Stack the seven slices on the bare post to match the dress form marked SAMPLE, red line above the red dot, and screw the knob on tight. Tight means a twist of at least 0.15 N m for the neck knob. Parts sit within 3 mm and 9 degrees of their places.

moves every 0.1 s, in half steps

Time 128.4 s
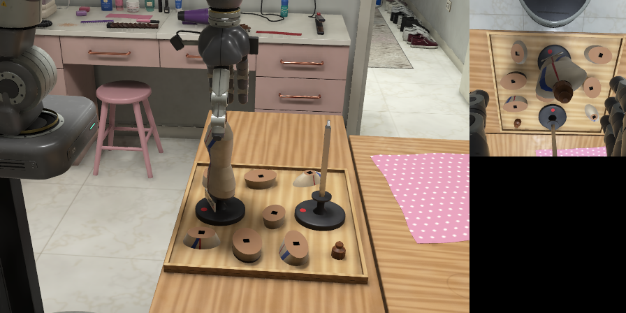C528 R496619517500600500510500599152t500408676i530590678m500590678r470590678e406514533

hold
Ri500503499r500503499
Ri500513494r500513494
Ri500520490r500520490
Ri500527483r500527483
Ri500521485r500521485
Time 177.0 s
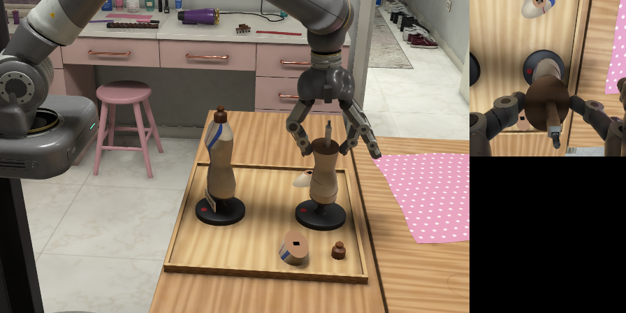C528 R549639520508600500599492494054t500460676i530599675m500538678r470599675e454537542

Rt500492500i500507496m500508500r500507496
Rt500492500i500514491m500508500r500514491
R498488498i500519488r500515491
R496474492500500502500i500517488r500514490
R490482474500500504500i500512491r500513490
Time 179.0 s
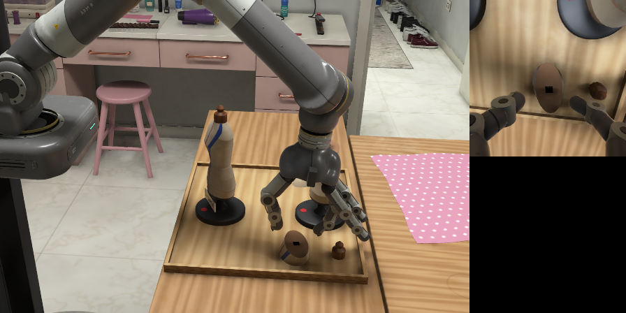C528 R534665485491600501599509494059t500457676i530625657m500540678r470622659e464548526

R500500500
R500514500500500502500
R500530500
R500540500
R498542500t500503500m500498500r500502498
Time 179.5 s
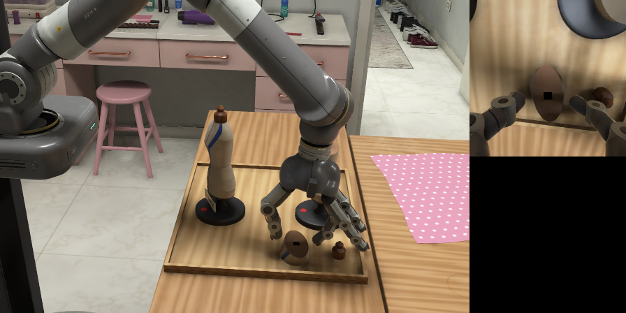C528 R534672485490600501599510494059t500457676i530625657m500540678r470622659e467551526

R500532498t500511500m500490500
R500520498t500503500i500499501m500495500
R500510500t500502500i500500499m500499500r500503497
Rt500502500i500500499m500499500
Rt500507498i500498502m500491498r500502498
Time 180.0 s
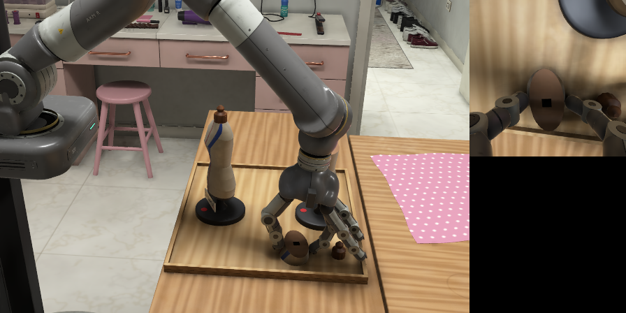C528 R534676485490600501599510494048t500462676i530624657m500534678r470621660e468553525

Rt500513497i500496503m500482496r500498501
Rt500515496i500493506m500478494r500495504
Ri500492506r500493505
Rt500515496i500492506m500479494r500495504
R500486500i500492506r500497502
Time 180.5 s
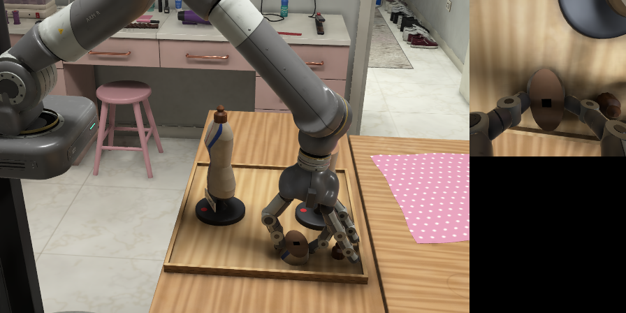C528 R534676485490600501599510494042t500465675i530614665m500531677r470609670e468553525

R500468500i500492505
R500444504t500515496i500492505r500500499
R500428508i500492505r500501499
R502414514i500492505
R502406522i500492504
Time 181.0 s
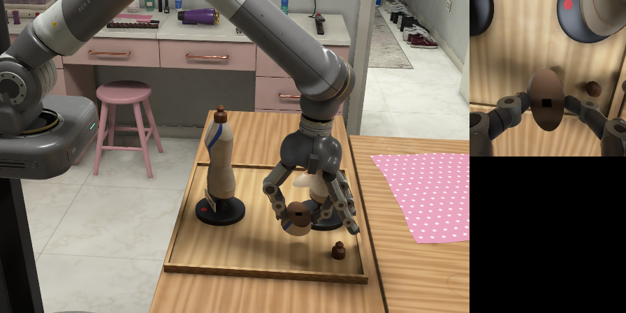C528 R534657488491600501599509494042t500465675i530602673m500531678r470603673e462545527

R504404528i500492504
R504404530
R508406534500502502500
R510408536502504502500
R516410540502506502500
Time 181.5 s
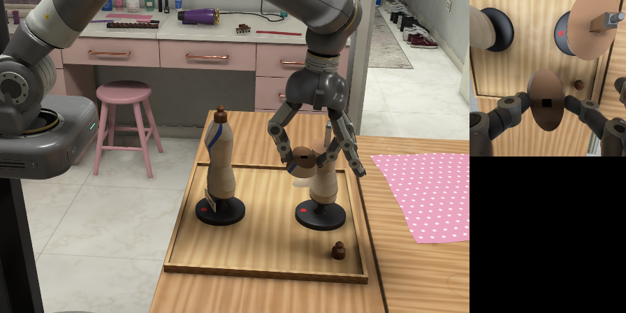C528 R536630497491600502599509492042t500465675i530595676m500531678r470603673e454537531

R522412544502506502500
R530422554502506502500
R538436562500508500500e516514524
R542458564498508500500e526522526
R544480562500508502500e532528520
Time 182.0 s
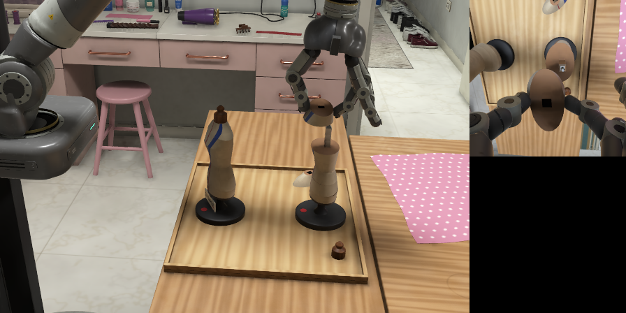C528 R546612513491600502598509485042t500465675i530595676m500531678r470603673e456538537

R538494548500506502500e530528514
R528502534498504500500
R514502520
hold
R500500500502500500500
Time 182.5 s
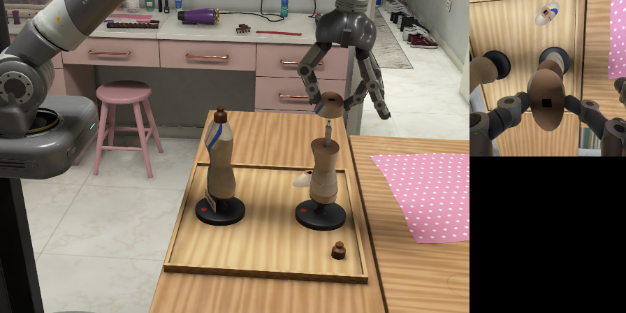C528 R551612519491600501598509482042t500465675i530595676m500531678r470603673e461543540

hold
hold
R498512500500500498500
R498524500
R498528500500500498500
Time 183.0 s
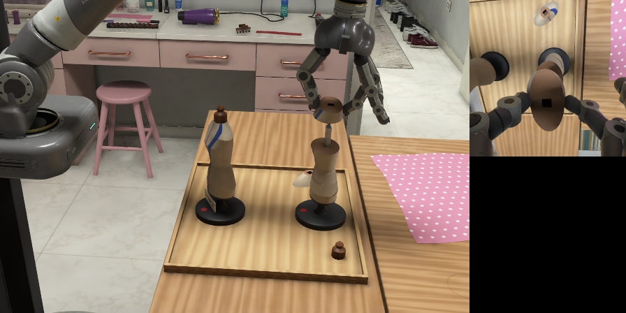C528 R550616519491600502598509482042t500465675i530595676m500531678r470603673e460542540

R500528500
R500526500
R500526500
R500526500
R498530500
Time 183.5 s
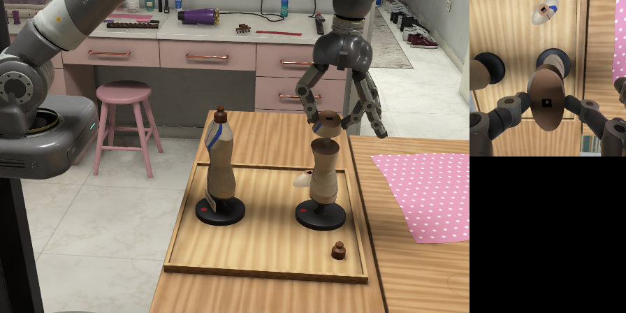C528 R550624519492600502598508482042t500465675i530595676m500531678r470603673e460543540

R500540500
R500548500
R500536500
R500518500
R500506500
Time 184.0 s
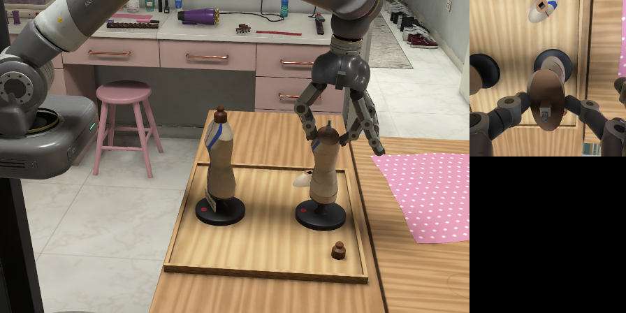C528 R550632519492600502598508482042t500465675i530595676m500531678r470603673e462544540

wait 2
Rt500507498m500489497r500503498
R500500500t500500501m500499500r500501500
Rt500498500m500501500
Rt500497500m500502500
Rt500497500m500503500r500500501
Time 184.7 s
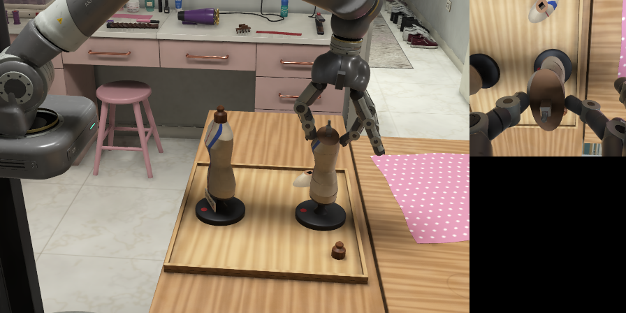C528 R550632519492600502598508482046t500463676i530595676m500533678r470603673e462544540

Rt500492500i500508496m500509500r500506496
R500498500500498500500i500519490r500514491
R500486504500494500500t500495500i500520488r500514490
R500472510500490500500i500515490m500502500r500512491
R498474526502474498500r500510492
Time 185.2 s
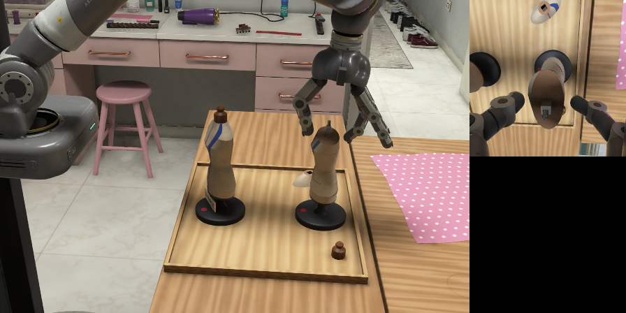C528 R551629520492600501599508486062t500456676i530614666m500541678r470617664e461544541

R494490542504456496500i500506495r500507494
R492510554504446498500i500505496r500504496
R492520558504440498500t500502500i500508493m500498500r500502498
R492526560504436498500t500505500m500495500
R490528560504436498500
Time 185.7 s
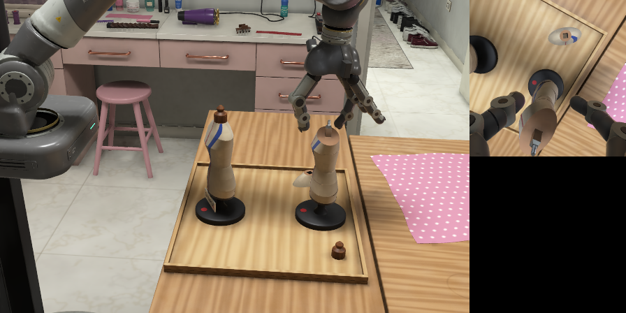C528 R549632535494600502592505539059t500458676i530621660m500540678r470622660e457540543

R490530560504438498500t500505500m500495500r500503497
R490532556506438498500t500505500m500495500
R492536552506436500500t500501500m500499500
R494536550504436500500t500504499i500502498m500495499r500502498
R496538546504436502500t500502500i500503497m500499500r500504497e512514510
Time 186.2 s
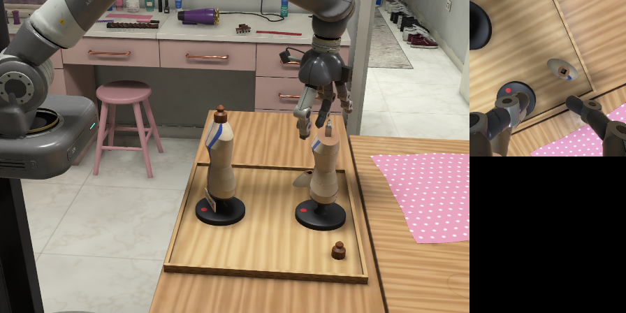C528 R546641551493600502552502586048t500463676i530622660m500534678r470621661e458540544

R498538540504436504500t500504499i500502498m500495499e518520508
R500542534506436504500t500501501i500503497m500500501e522524502
R504542526506436504500t500503499i500503497m500495499r500500499
R506542516504436506500t500500501i500505496m500501501r500501499
R508544510502436506500
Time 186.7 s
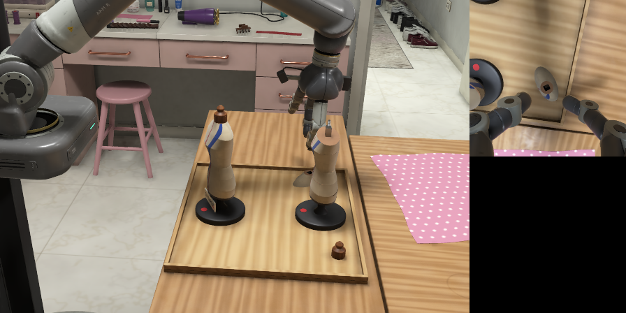C528 R547653559487599500491499600040t500466675i530621660m500530677r470623658e464548545

R510546506502442506500
R510544502500450506500i500501499
R508542500500466504500
R504538498500480502500
R500522498500490502500
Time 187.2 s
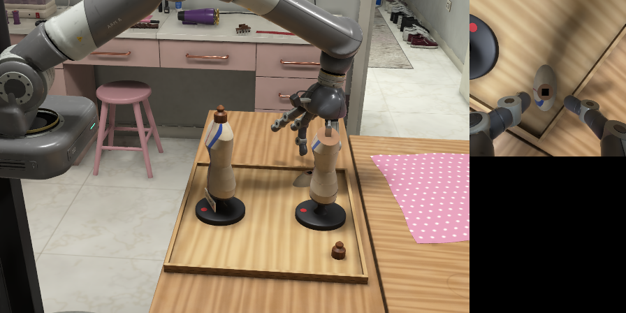C528 R549665559483598495451496587043t500465676i530625657m500532678r470625657e471557545

R500506500
hold
hold
R500518498
R498536498498500498500
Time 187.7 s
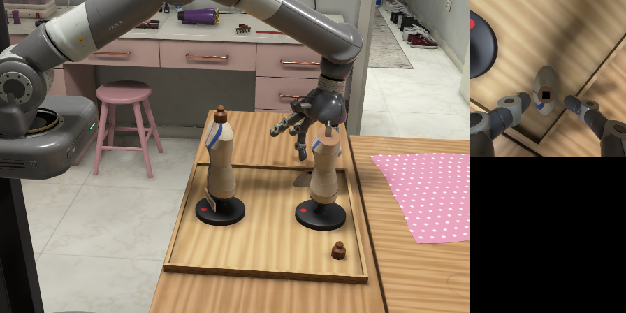C528 R549669559483598494451496587043t500465676i530625657m500532678r470625657e472559545

R500542500
R500538500t500505500m500495500
R500530500t500506500
R500520500t500506500m500494500
Rt500506500m500494500
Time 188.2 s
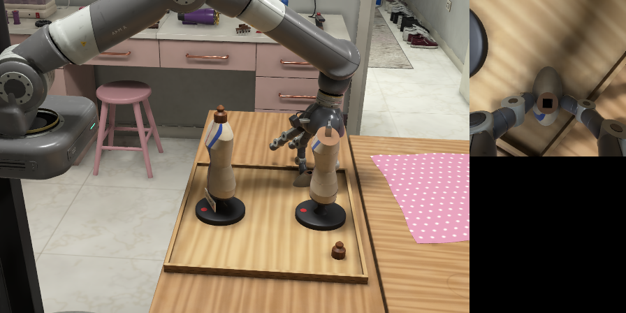C528 R549677559484598494450497587033t500470676i530625657m500527678r470625657e475563546

R498502500t500502499m500497499
Rt500505498i500497503m500493497r500496503
Rt500507497i500493506m500489496r500493506
Rt500508497i500493506m500488496r500493506
Rt500508498i500492506r500492506
